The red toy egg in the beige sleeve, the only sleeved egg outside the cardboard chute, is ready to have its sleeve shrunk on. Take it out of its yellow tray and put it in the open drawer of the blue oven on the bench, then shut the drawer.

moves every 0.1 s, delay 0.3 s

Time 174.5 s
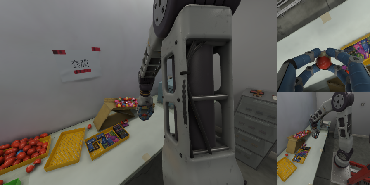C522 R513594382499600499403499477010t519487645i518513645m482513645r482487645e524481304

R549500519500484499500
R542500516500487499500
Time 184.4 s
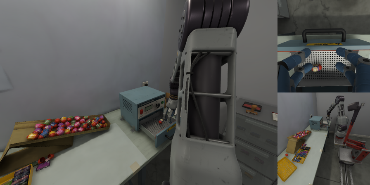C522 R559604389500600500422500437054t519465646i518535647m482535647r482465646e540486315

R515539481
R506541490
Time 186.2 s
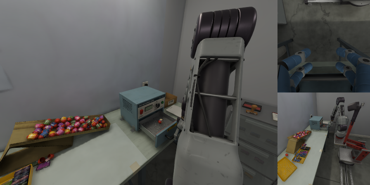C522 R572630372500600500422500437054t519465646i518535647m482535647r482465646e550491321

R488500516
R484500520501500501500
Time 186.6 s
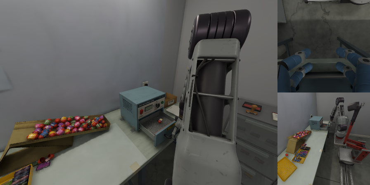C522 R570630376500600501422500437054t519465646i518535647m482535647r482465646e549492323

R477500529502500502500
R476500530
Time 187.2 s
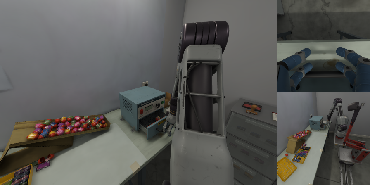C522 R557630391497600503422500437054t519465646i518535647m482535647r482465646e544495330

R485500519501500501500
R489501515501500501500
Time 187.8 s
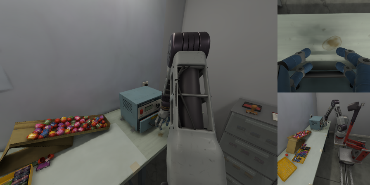C522 R546630405495600505422500437054t519465646i518535647m482535647r482465646e539500337

R497500504
hold
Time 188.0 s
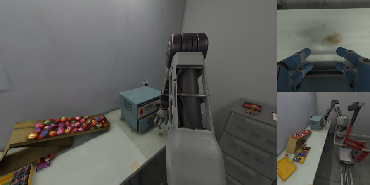C522 R545630406495600506422500437054t519465646i518535647m482535647r482465646e538500338

hold
hold
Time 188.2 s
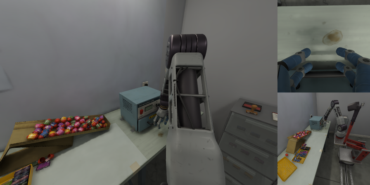C522 R544630408494600506422500437054t519465646i518535647m482535647r482465646e538501338

R505498493
R511495485
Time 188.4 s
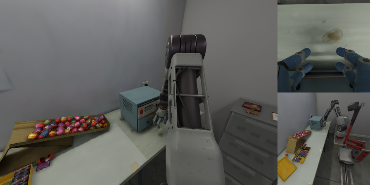C522 R544630408494600506422500437054t519465646i518535647m482535647r482465646e538501338

R519489476
R523483472
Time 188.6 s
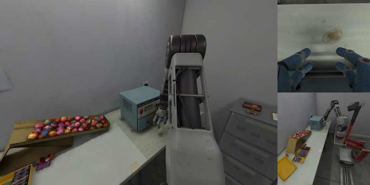C522 R544630408494600506422500437054t519465646i518535647m482535647r482465646e538501338

R524474471
R520469474500500500500
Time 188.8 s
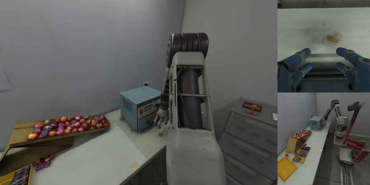C522 R546629405494600506422500437054t519465646i518535647m482535647r482465646e539499337

R516469479
R513473483
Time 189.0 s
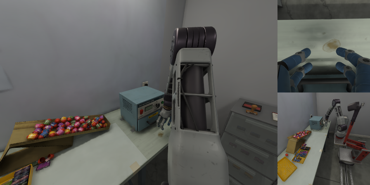C522 R550626400494600506422500437054t519465646i518535647m482535647r482465646e541496332

R510479488
R507484491
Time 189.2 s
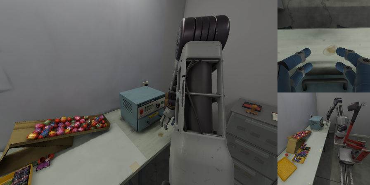C522 R555620394494600507422500437054t519465646i518535647m482535647r482465646e542492325

R504492495
hold
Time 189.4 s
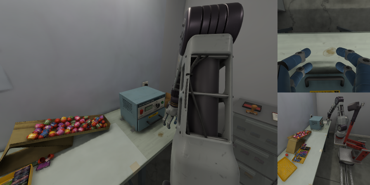C522 R558613390494600507422500437054t519465646i518535647m482535647r482465646e542487318

R500500500
hold
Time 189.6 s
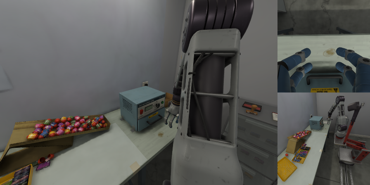C522 R559611389494600507422500437054t519465646i518535647m482535647r482465646e542487316

hold
hold
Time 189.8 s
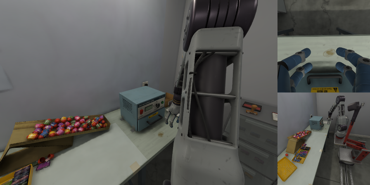C522 R559610388494600507422500437054t519465646i518535647m482535647r482465646e542487316

hold
hold
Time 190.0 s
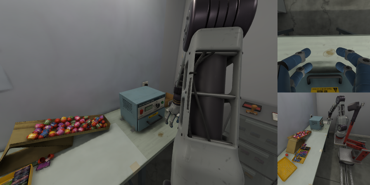C522 R559610388494600507422500437054t519465646i518535647m482535647r482465646e542487316

hold
hold
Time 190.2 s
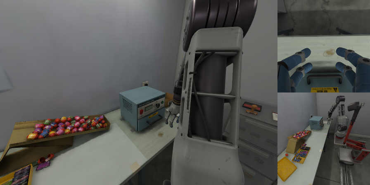C522 R559610388494600506422500437054t519465646i518535647m482535647r482465646e542487316

hold
hold
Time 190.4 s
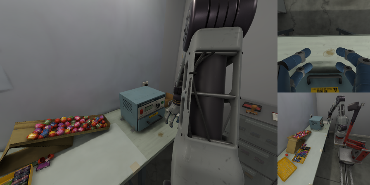C522 R559610388494600506422500437054t519465646i518535647m482535647r482465646e542487316

done
